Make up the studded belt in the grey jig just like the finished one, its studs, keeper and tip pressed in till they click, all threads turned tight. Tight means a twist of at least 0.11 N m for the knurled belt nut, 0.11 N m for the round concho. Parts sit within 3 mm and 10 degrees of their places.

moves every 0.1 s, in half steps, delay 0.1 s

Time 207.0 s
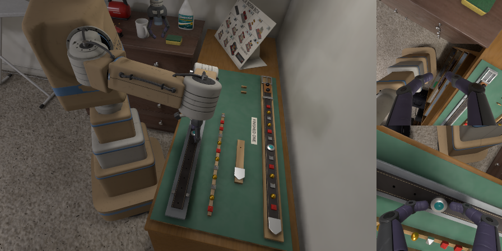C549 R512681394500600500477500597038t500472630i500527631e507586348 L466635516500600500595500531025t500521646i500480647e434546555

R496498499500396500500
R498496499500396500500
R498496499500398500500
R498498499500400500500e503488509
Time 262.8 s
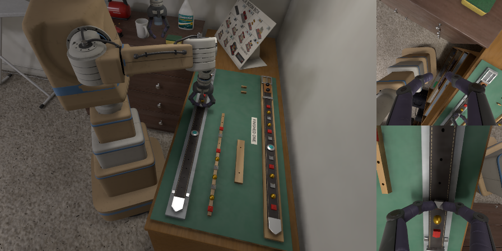C549 R521681436500600500402500517013t500484630i500513630e509584390 L466636516500600500595500531025t500521646i500480647e434546555

R499502497
R498504499
hold
R497500497
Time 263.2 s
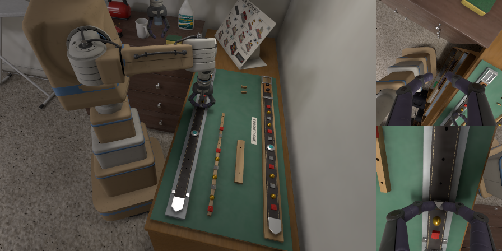C549 R521682436500600500401501515013t500484630i500513630e509584391 L466636516500600500595500531025t500521646i500480647e434546555

hold
R496498499
hold
hold
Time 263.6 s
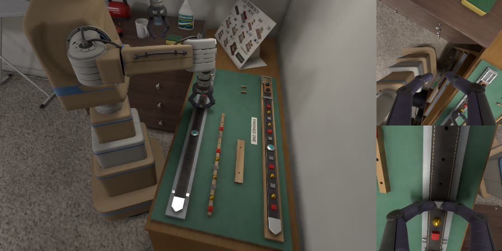C549 R521682436500600500401500515013t500484630i500513630e509584390 L466636516500600500595500531025t500521646i500480647e434546555

Rt500503499i500497499
Rt500501500i500499500
Rt500499500i500501500
Rt500497500i500503500
